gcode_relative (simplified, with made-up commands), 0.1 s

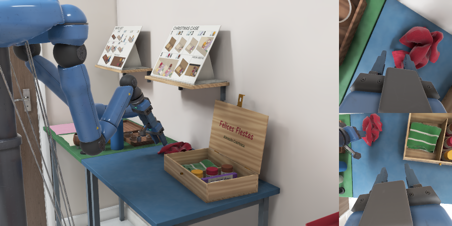R 506 -86 229, 49 2 -87, 5 -100 0, 50. L 724 122 49, 47 2 -88, 13 -99 5, 50. Base. Camera -522 -1534 662, 61 77 -21, 78 -62 -1

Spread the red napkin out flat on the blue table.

T2 G91 G1 X0.1 Y-0.2 Z-2.8
